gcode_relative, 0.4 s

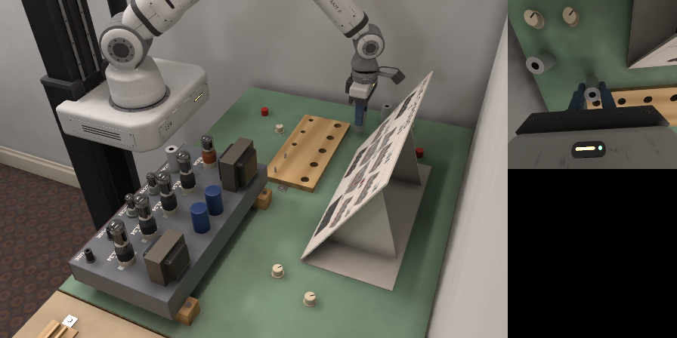R 611 235 54, 0 0 -100, -1 -100 0, 27. Base. Camera 861 -896 795, -36 69 -62, 90 42 -6

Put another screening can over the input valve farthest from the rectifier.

G91 G1 X-38.0 Y-53.0 Z56.5 A0.0 B0.0 C0.0 S0.3
